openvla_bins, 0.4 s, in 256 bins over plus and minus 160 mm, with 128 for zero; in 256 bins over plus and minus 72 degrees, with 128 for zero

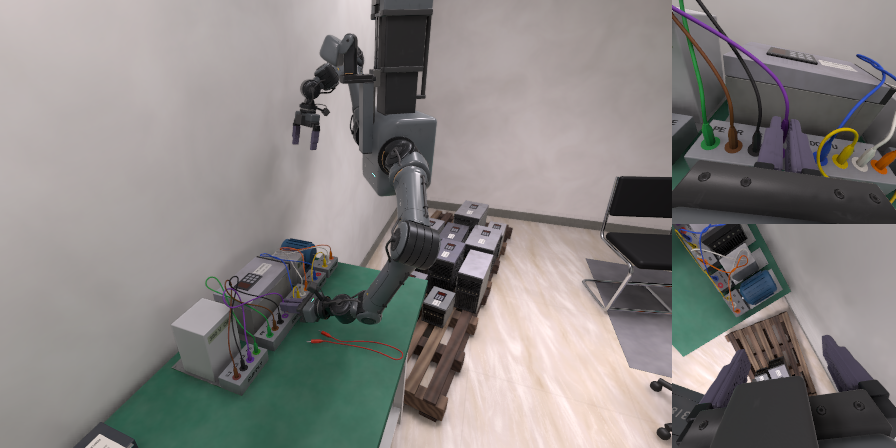R -127 -322 1403, -14 92 37, -74 -34 58, 94. L -161 260 1119, -89 5 45, 39 -42 82, 10. Base. Camera 817, -2 -89 -45

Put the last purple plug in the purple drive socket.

128 128 128 128 128 128 255 128 130 129 128 128 128 0 128 128 128
